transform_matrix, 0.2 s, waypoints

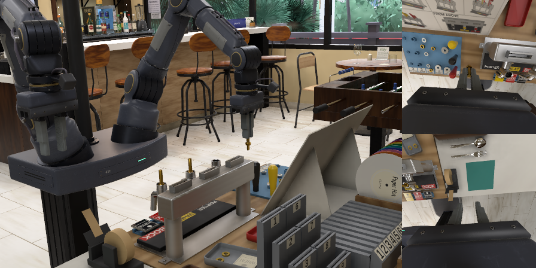R 430 -412 312, 0 0 -100, 0 -100 0, 30. L 499 197 210, 0 0 -100, 0 -100 0, 8. Base. Camera 1292 -952 579, -63 74 -25, 77 64 -4
right matrix: 1.000 0.002 -0.003 0.430 0.002 -1.000 -0.004 -0.412 -0.003 0.004 -1.000 0.312; gripper: 0.030
left matrix: 1.000 -0.001 0.004 0.499 -0.001 -1.000 0.003 0.197 0.004 -0.003 -1.000 0.210; gripper: 0.008
base: 0.000 0.000 0.000

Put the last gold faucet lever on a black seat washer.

left matrix: 1.000 -0.002 0.003 0.487 -0.002 -1.000 -0.001 0.135 0.003 0.001 -1.000 0.224; gripper: 0.000
